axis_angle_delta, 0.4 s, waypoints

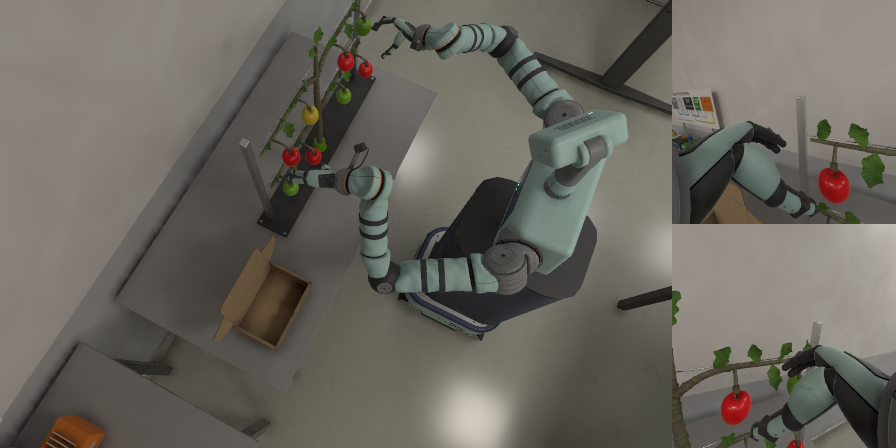R 622 -196 495, 61 38 -70, 68 -70 22, 72, tips 13 -3 105, 18 82 105, 3 82 105. L 621 245 493, 62 -36 -70, -66 -72 -22, 72, tips 13 3 104, 18 -81 105, 4 -82 105. Base. Camera 333 674 1576, 14 -29 -95, -89 -45 1

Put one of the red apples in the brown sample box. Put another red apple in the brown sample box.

right position: 8.4 4.5 -8.4; rotation: -0.29 -0.91 0.30 0.3; gripper: 7.1; thumb: 0.0 0.0 -0.1; middle: 0.0 0.0 0.0
left position: 7.7 -4.6 -8.3; rotation: -0.93 -0.18 -0.33 0.1; thumb: 0.0 0.0 0.0; middle: 0.0 0.0 0.0
base: 0.0 0.0 0.0
